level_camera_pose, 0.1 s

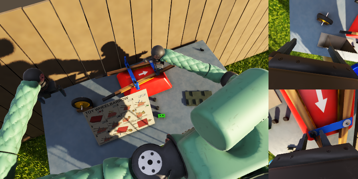R 80 1142 805, 0 100 0, -25 0 97, 42. L -519 900 482, 0 100 0, 94 0 35, 110. Base. Camera 1303, -7 87 50, 100 8 0
R520785451500600500475500597042 L370725371500600500594500535110 B500500500

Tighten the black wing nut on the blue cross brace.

R520784451500600500445500584042
